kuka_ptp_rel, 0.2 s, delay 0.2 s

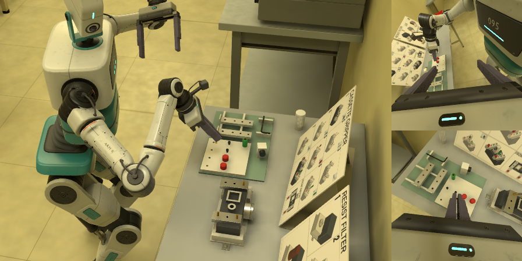R joints 58 49 -42 130 -123 102 54, 484 -213 92, 55 6 -83, 9 -100 -1, 4. L joints 68 42 -22 129 -65 90 -25, 303 60 261, 1 -78 -63, -92 25 -32, 128. Torso joints 291. Base. Camera 368 -1552 1269, 3 76 -65, 100 -5 -2

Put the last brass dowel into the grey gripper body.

R: PTP_REL {A1 -2.02, A2 6.20, A3 3.56, A4 -1.86, A5 2.19, A6 -2.37, A7 -1.72}
R: GRIP(0.4)
L: PTP_REL {A1 -0.08, A2 0.05, A3 0.05, A4 -0.02, A5 0.03, A6 0.01, A7 -0.08}
